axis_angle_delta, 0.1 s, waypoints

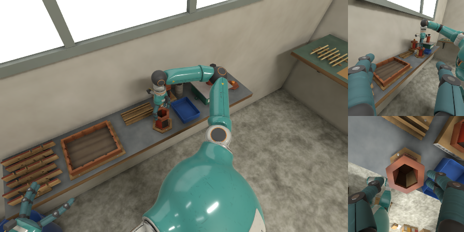R 449 -259 126, 0 0 -100, 17 -98 0, 91, tips 0 -56 145, 12 52 147, -12 52 147. L 420 334 251, 34 -94 -7, -94 -34 -4, 126, tips 0 75 145, 12 -74 147, -12 -74 147. Base. Camera -31 224 937, 39 -48 -78, -78 -63 0

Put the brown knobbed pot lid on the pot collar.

right position: 0.0 0.0 0.3; rotation: -0.26 0.90 0.36 0.1; gripper: 9.6; thumb: 0.0 -0.1 0.0; index: 0.0 0.4 0.0; middle: 0.0 0.4 0.0
left position: 0.0 0.0 0.0
base: 0.1 0.0 0.0
